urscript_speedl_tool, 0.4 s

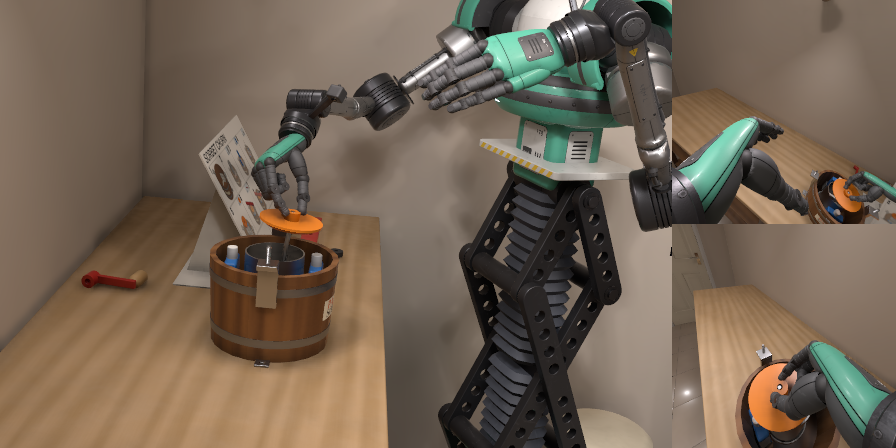R -40 412 1425, 31 83 -46, -79 -5 -62, 11, tips 16 27 124, 16 60 125, 6 45 62, -10 43 56, -22 42 51. L 172 158 1186, -58 63 51, 70 6 71, 96, tips 15 12 123, 21 -106 124, 4 -106 125, -13 -107 122, -28 -104 102. Base. Camera 645, 2 29 96, 100 -8 0

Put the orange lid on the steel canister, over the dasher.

speedl(in_tool([-0.065, 0.032, 0.041, 0.13, 0.14, 0.09]), a=5) # right
rq_move(255) # right
set_thumb([0.000, 0.000, 0.000]) # right
set_index([0.000, 0.000, 0.000]) # right
set_middle([0.000, 0.000, 0.000]) # right
set_ring([0.000, 0.000, 0.000]) # right
set_little([0.000, 0.000, 0.000]) # right
speedl(in_tool([0.000, 0.000, 0.000, 0.00, 0.00, 0.00]), a=5) # left
rq_move(0) # left
set_thumb([0.000, 0.000, 0.000]) # left
set_index([0.000, 0.000, 0.000]) # left
set_middle([0.000, 0.000, 0.000]) # left
set_ring([0.000, 0.000, 0.000]) # left
set_little([0.000, 0.000, 0.000]) # left
set_base([0.000, 0.000, 0.000])
